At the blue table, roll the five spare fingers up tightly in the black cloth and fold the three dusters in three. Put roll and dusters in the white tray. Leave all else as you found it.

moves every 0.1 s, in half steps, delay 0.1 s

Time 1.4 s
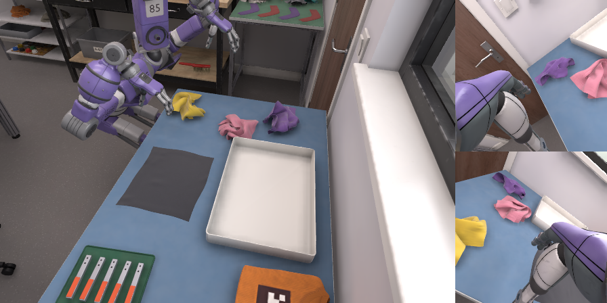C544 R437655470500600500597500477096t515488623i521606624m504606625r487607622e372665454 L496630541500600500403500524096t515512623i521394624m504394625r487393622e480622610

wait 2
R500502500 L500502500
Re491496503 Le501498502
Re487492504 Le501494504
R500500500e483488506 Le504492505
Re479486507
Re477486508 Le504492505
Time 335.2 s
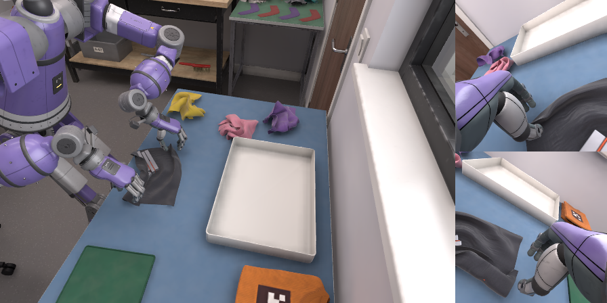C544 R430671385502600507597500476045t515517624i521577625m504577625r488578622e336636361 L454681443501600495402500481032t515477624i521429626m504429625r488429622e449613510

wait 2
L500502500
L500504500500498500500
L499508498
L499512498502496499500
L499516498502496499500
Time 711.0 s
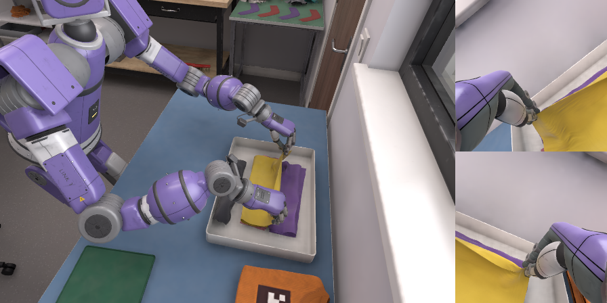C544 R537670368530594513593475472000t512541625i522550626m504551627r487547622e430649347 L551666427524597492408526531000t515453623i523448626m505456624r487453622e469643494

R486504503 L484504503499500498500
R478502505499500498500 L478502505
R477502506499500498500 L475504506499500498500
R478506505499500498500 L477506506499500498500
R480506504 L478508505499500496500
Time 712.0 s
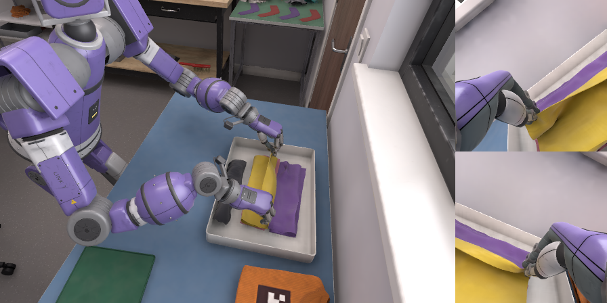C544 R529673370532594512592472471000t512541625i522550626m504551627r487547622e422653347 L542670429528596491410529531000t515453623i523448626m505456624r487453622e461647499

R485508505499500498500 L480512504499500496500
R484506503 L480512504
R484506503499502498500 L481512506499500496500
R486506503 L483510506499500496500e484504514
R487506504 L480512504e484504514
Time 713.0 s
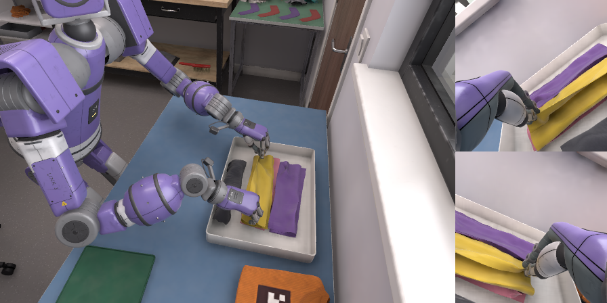C544 R522677371534593512591471471000t512541625i522550626m504551627r487547622e414656348 L532676432532594490411534530000t515453623i523448626m505456624r487453622e451651505

R496502499 L494504502
hold
hold
hold
R500500500499500498500 L498500501
R498500501
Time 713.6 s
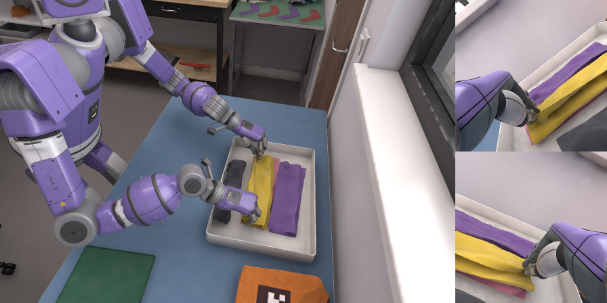C544 R521677372534593512591471471000t512541625i522550626m504551627r487547622e413656348 L531677432532594490411534530000t515453623i523448626m505456624r487453622e450651506

L496500501499500498500
R497500503 L496500501499500496500
R496500501 L496502501497500497500
R494500502499500498500 L494502502497500497500
R494500502 L492502503499500496500
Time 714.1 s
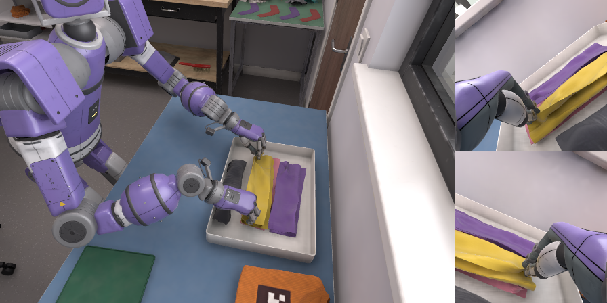C544 R520677372534593511591470471000t512541625i522550626m504551627r487547622e412656348 L530677432534593489412536530000t515453623i523448626m505456624r487453622e448651506

R494502502501500497500 L492502501499500496500
R496502501 L494500500499500496500
R496502499499500498500 L494500502499500496500
R496500501 L494502502
R496500501 L496502501499500498500
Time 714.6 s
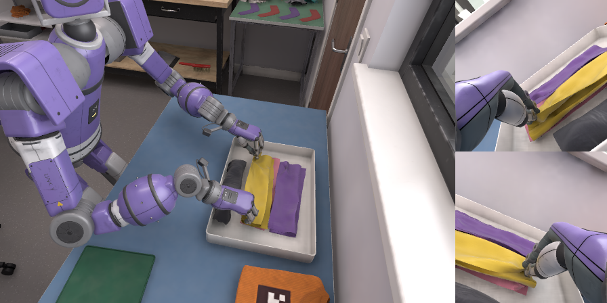C544 R519678372536592511590468471000t512541625i522550626m504551627r487547622e410657348 L528677432537592487413539530000t515453623i523448626m505456624r487453622e445652507

R496500501 L498500501499500498500
L498500501499500498500
hold
hold
hold
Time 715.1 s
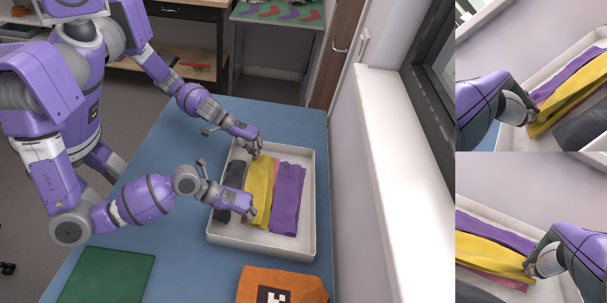C544 R518678372537592511590468471000t512541625i522550626m504551627r487547622e409657348 L527677433538591487414541530000t515453623i523448626m505456624r487453622e444652508

hold
Rt508542477 Lt505467480i496524488
Rt506533484i497483492m501489493r500503500 Lt504476487i497517492m500504497r500498500
R498498501t504516494i498493497m500495496 L498500501499500503500t502492496i498509496m500497500r500497500
Rt503498499i499506500m500506499r500510500 Lt501510501i500495500m500488502r501494499
R496500501501498502500t503501499i499501499m500500498r500504500 L499498503501500502500t501507502i500502499m500492502r500496500
Rt504496499i499506499m501505498r500507500 L499498503501500504500t500514502i499497498m500490502r500492500
R497498499t503498499i499503499m500502499r500502500 L498498501501500504500i499501498r500496500
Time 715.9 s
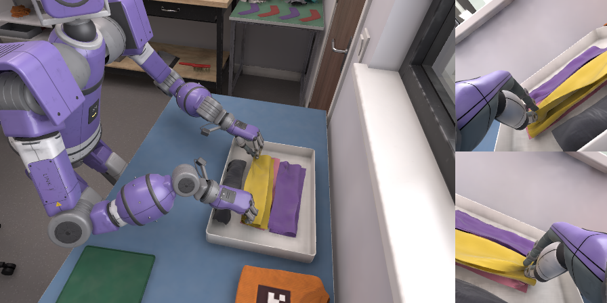C544 R518677373536593512590468471000t513540624i521554626m504554626r487554622e409657348 L527677433537592487413539530000t516457623i522443627m504449624r488448621e444652508

R497498499501500502500t502492499i499508499m500507500r500507500 L498498501t500509500i500494499m500493500r500493500
R496498499t500496500i500504500m500503500r500503500 L496498501501500502500t500502500i500497500m500496500r500497500
Rt499495501i501504501m500505501r500505500 L496498501501500504500t500502500i500495501m500495501r500495500
R498498501t499496501i501503501m500504500r500504500 L498498501t500502500i500496501m500496501r500496500
R498498501501500502500 L498498501501500502500
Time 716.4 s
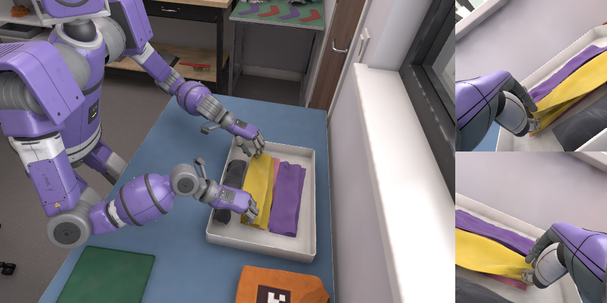C544 R517677372535593512591470471012t516533624i521561625m504560625r487560622e409657347 L526677433534593488412537530013t515468624i521440625m504440625r488440622e445652508

R496498501i500502500m500502500r500502500 L497498503501500502500m500498500r500498500
R496496501501500502500t500498500m500502500r500502500 L497496503501500504500t500502500i500498500m500498500r500498500
R496496499t500498500i500502500m500502500r500502500 Lr500498500
R497496499t500498500m500502500r500502500 L498496501501500502500t500502500i500498500m500498500r500498500
R497498499499500503500t500498500i500502500m500502500r500502500 L496498501501500502500t500502500i500498500m500498500r500498500
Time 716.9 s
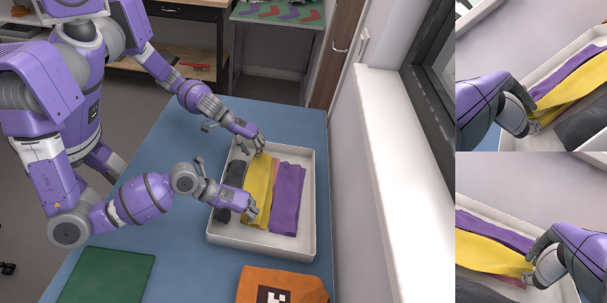C544 R516676373534593513591471471020t515529625i521564625m504564625r487565622e409657347 L525676434532594488411534530020t515471624i521436626m504436626r488435622e446651509

R496498501 L496496501501500504500t500502500m500498500r500498500
R496496501501498502500t500498500i500502500m500502500r500502500 L496496501t500502500i500498500m500498500r500498500
R496496499 L496496501501500502500t500502500
R496494499501500502500t500498500i500502500m500502500r500502500 L496496501501500502500t500502500i500498500m500498500r500498500
R496496501 L496496501501500504500
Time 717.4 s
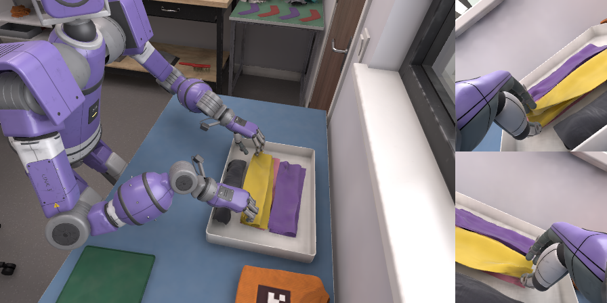C544 R515675373532594513592472472025t515527624i521567625m504567625r487568622e409656346 L524675434530595489410532530025t515473624i521433626m504433626r488432622e447651509

R498496501501500502500t500498500i500502500m500502500r500502500 L497496503t500502500m500498500
R496496499m500501500 L497496503501500502500i500499500r500499500
R496496499501500502500 L496496501501500502500
hold
R500498500 L498498501
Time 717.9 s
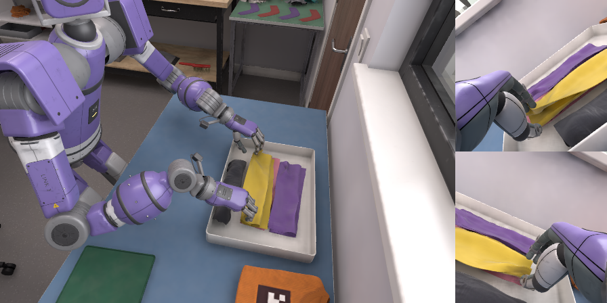C544 R514674373531594513592474472030t515525624i521569625m504569625r487570622e409656346 L523674435528595490410530531030t514475624i521431626m504431626r488430622e447650510

hold
hold
hold
R498496501t500499500i500501500m500501500 L500496500501500502500t501501500i500499500m500499500r500499500
R496492501t500497500i500502500m500503500r500502500 L498492501t501502500i500498500m500498500r500498500
R494486500498500501500i500503500r500503500e503494489 L497484503503498501500t500503500i500497500m500497500r500497500
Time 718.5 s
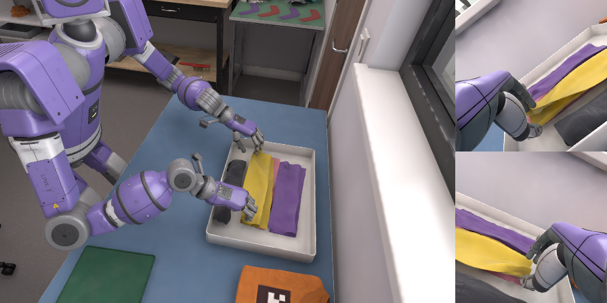C544 R514674373530594513592474472030t515524624i521570625m504569625r487570622e409656346 L523674435527596490409529531030t515476624i521430626m504430626r488430622e447650510

R490480501496500501500 L493478504503496501500t500502500r500498500
R485472501t500497500i500503500m500503500r500503500 L491472503501496502500t500503500i500497500m500497500r500497500
R484470501496500499500m500502500 L489472504501496502500
R483470499 L489470506501496502500
R481470500496500499500 L490470508500496500500
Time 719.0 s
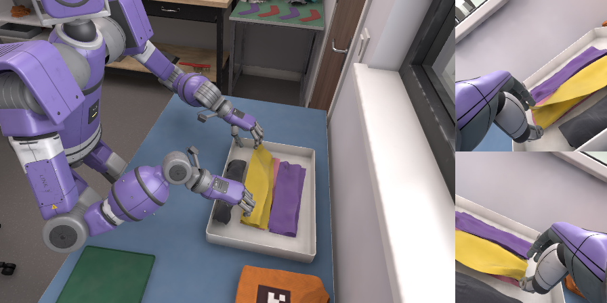C544 R511668373530595511592473472038t515520624i521574625m504574625r487574622e409655343 L521668436526596492408527528038t515479624i521426626m504426626r488426622e449649510

R481470500 L489470510500496500500
R481472500497500499500 L489470510500496500500
R480472498497500499500 L489470510499496498500e507492508
R480472496496500499500 L489472510501496496500
R482474496497500499500 L489476510
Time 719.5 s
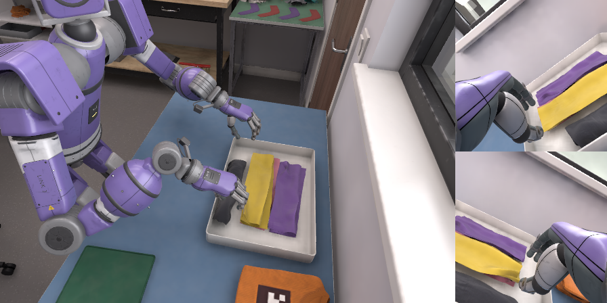C544 R505660373531595508592472473039t515520624i521574625m504574625r487575622e408654342 L518660438527596493407528525039t515480624i521426626m504426626r488425622e450648511

R484478497497500497500 L490480509499498498500
R487486498 L492484507499498498500
R491492499 L495490504499498498500
R497494499
R500498500
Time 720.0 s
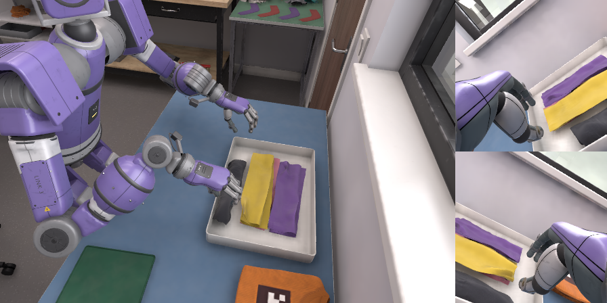C544 R501655372533594506592470474039t515520624i521574625m504574625r487575622e407653340 L516655440530595493408530523039t515480624i521426626m504426626r488425622e450647512

hold
L500500500
Rt500497500i500502500m500503500r500502500 Lt500502500i500498500m500498500r500498500
R498500501t500492500i500508500m500508500r500508500 L498498501t500508500i500493500m500493500r500493500
R497498499t500487500i500513500m500513500r500513500 L498498501499500498500t500513500i500488499m500487499r500487500
R493494498499502498500t501484500i500516500m500516500r500516500 L497496503t500516500i500484499m500484499r500484500
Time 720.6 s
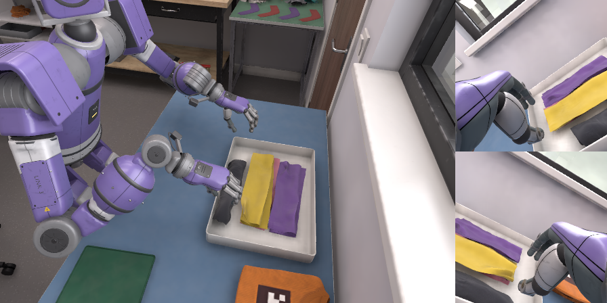C544 R501655372533594506592470474050t514515624i521579625m504580625r487580622e407653340 L516654440530595493408531523049t515485624i521421626m504421626r488421622e450647512

R491492497497502497500t501482500i500516500m500517500r500516500 L493492504499500496500t500518500i500483500m500483500r500484500
R489490497496500495500t500482499i500514500m500517500r501514500 L491490505499500496500t500518499i500483500m500483500r500484500
R486490496496500495500t500487498i500510499m500513500r501513500 L489490506498500494500t500514498i500488499m500486500r500486500
R485490494496500495500i500507499 L492488507498500494500i500494499
R485488494496502495500 L492488507500500494500
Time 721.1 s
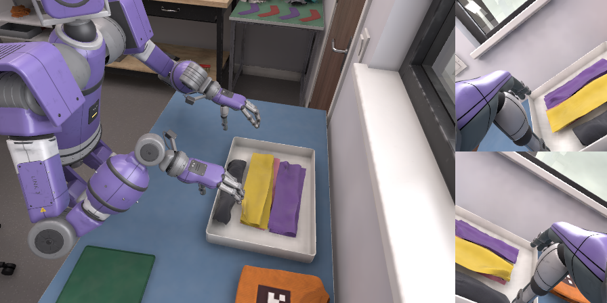C544 R498652371536593503590466474096t515489623i521602625m504605626r488604622e404653339 L514652442534594491409535522096t515510623i521396625m504395625r487395622e448647514

R488488496496502495500 L492490507500500494500
R488490496496500495500 L489490506498500494500
R486490496496500495500 L489488506498500494500
R486488496 L491490505499500496500
R489490497497502497500 L495492504499500496500
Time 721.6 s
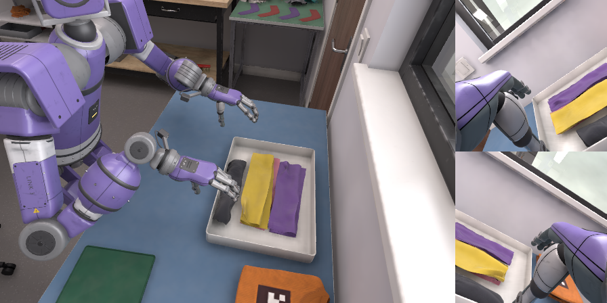C544 R495649370541591500588461475096t515488623i522605624m504606625r488606622e400653338 L511649443539592491411540522096t515512623i521395624m504394625r487393622e445646517

R492492496 L499496503
R495496497499500498500
hold
L500500500
hold
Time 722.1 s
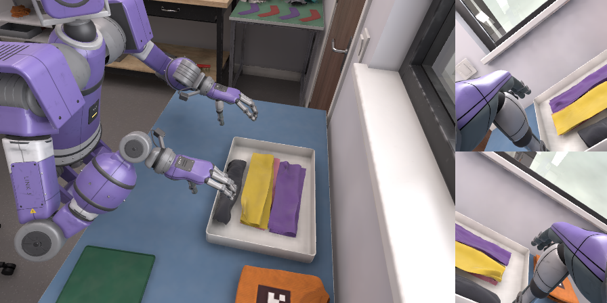C544 R493648369542591498587459475096t515488623i522605624m504606625r488606622e399652337 L511648444540591490411541522096t515512623i521395624m504394625r487393622e444646518

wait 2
B498500500
B491500500
B479500500
B465500500
B453500501
B445500501
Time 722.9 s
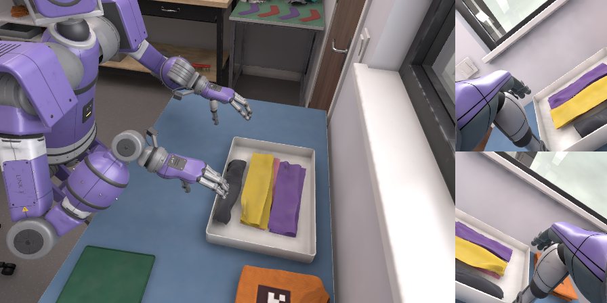C544 R486648370542591499588459474096t515488623i522605624m504606625r488606622e391652339 L504649446539591490411541522096t515512623i521395624m504394625r487393622e436646520

B439500501
R498500501 B437500500
B438500500
B443500501
B450500501
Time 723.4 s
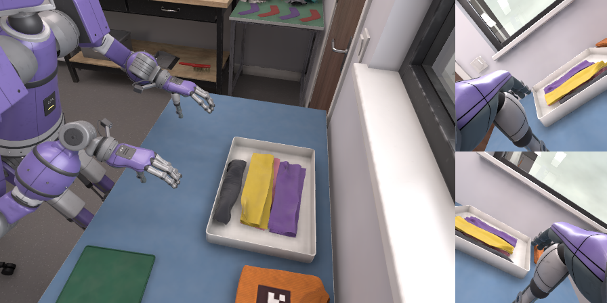C544 R454648378542591499587459475096t515488623i522605624m504606625r488606622e359652346 L471648453540591490411541522096t515512623i521395624m504394625r487393622e405646527

B458500500
B470500500
B483500500
hold
hold
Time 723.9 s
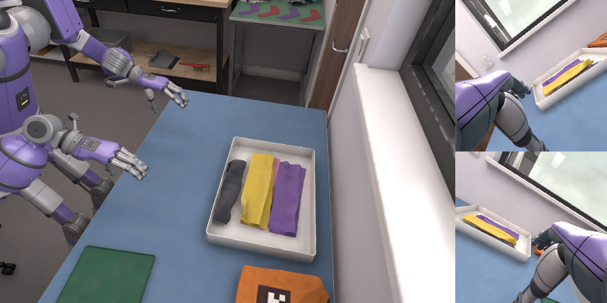C544 R434647383543590499587458475096t515488623i522605624m504606625r488606622e340652351 L451648458540591490412541521096t515512623i521395624m504394625r487393622e385646532

hold
hold
hold
hold
hold
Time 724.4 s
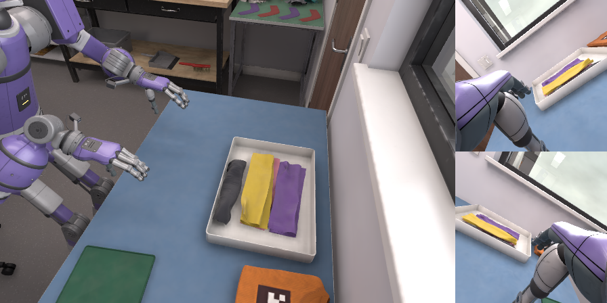C544 R435648383542591499588459475096t515488623i522605624m504606625r488606622e340652351 L452648458540591490411541521096t515512623i521395624m504394625r487393622e386646532

hold
hold
hold
hold
hold
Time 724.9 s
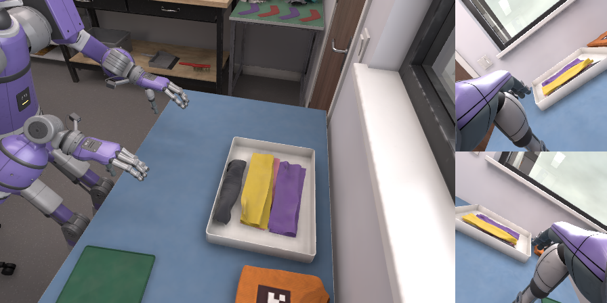C544 R435648383542591499588459475096t515488623i522605624m504606625r488606622e340652351 L452648458540591490411541521096t515512623i521395624m504394625r487393622e385646532

hold
hold
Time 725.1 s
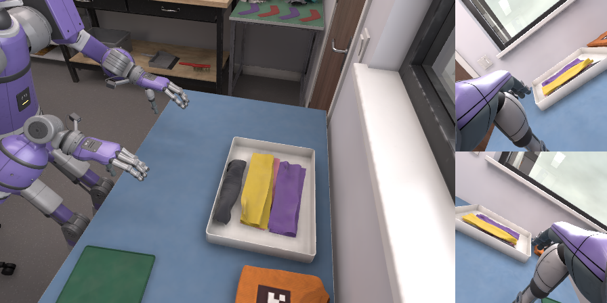C544 R435648383542591499588459475096t515488623i522605624m504606625r488606622e340652351 L452648458540591490411541521096t515512623i521395624m504394625r487393622e385646532

hold
hold
hold
hold
hold
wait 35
done
